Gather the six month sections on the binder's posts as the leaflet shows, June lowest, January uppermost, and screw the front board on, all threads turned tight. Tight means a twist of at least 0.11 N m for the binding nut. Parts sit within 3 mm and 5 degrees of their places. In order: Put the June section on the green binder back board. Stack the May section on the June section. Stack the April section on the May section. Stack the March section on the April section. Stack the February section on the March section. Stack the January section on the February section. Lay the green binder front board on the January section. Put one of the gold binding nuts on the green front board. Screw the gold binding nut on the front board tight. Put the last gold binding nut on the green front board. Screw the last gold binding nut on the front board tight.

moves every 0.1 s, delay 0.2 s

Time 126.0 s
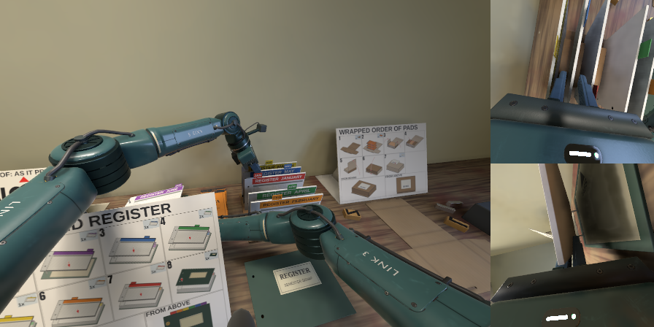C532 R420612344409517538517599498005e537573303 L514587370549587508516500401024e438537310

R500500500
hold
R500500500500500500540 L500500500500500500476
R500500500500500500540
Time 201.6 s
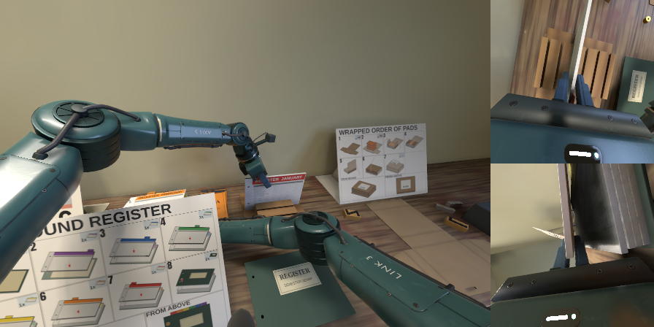C532 R421611343408514537514599499020e540577302 L521590362549587508516500401006e442524308

hold
hold
hold
R504500498 L500494500
R508500495 L500488500
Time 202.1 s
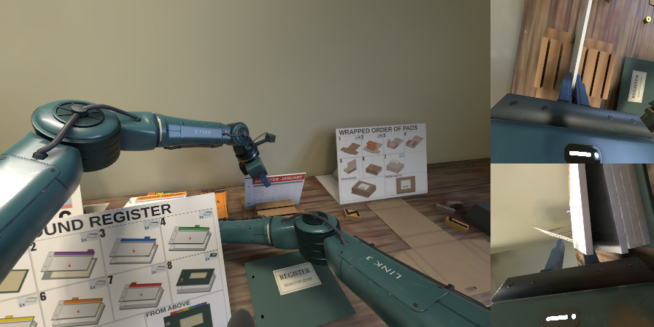C532 R421611343408513538514599499031e540577302 L521590362549587508516500401005e442524308

R513500492 L501479500e500487496
R515500490 L500473500
R518500489 L499470499500501499500
R519498488 L499470499
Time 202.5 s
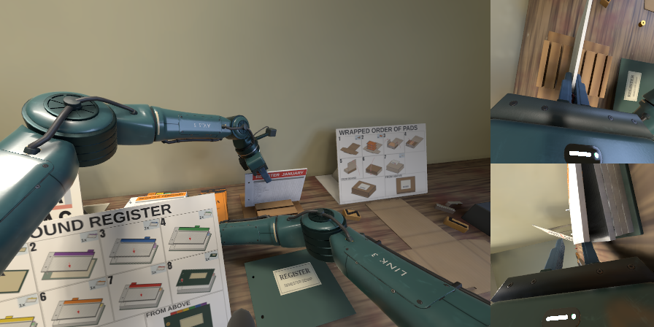C532 R425612340408513538514599499031e543576303 L521584362549587508516500401005e442521307

R516487490502498500500 L498471500499501499500
R514476493504497500503 L498473499499501499500
R518471496506496500500 L497476498498502498500
R524472497509496501500 L496478497498502498500
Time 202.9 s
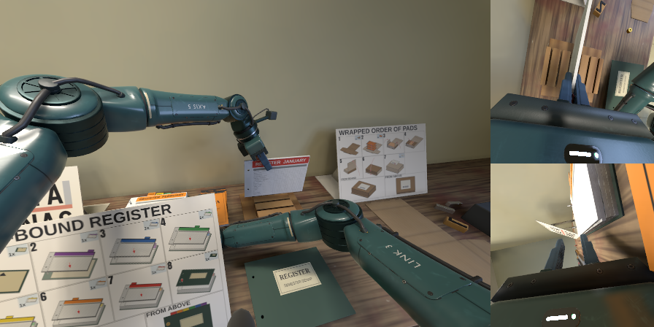C532 R433606336408512536514599502034e554570308 L520570362550586506515499401005e441515305

R531474496511497503500 L495480497498502499500
R537477495513498503500 L494480496497502499500
R541480493514499503500 L493481494496502498500
R543482491515500504500 L492482492496502498500
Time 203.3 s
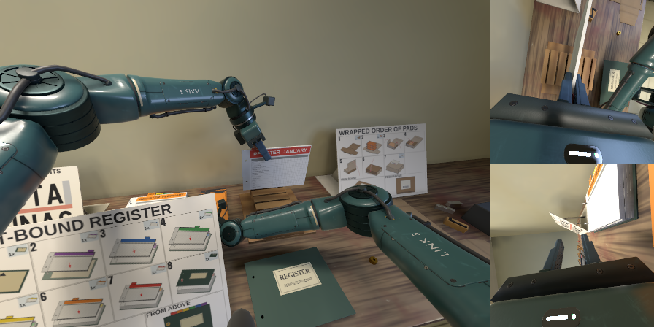C532 R444596335406506534512598516034e564565309 L518562360552585502512496401005e439513304

R546484490516500504500 L491483490495503498500
R548486489517501504500 L491483488494503498500
R549488488518502504500 L490484487494503498500e493493496
R548488487519503504500 L490485485494503498500e492493495
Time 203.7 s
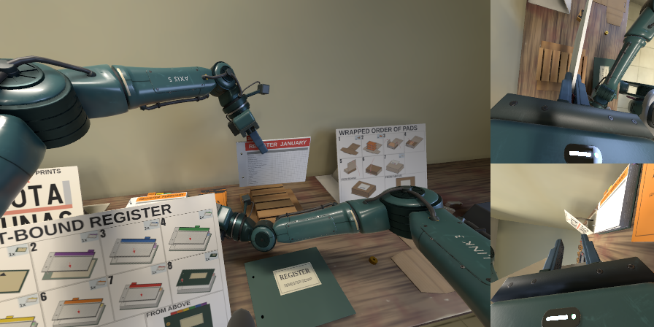C532 R467588331406492534507591541034e588562304 L514554356555584493507487401005e435511303

R549488486518503504500 L489486483493503499500
R549489485518503504500 L488486482492504499500
R549489485518503504500e534492475 L488488480492504499500
R548490486518504503500e532489474 L488489479492504499500
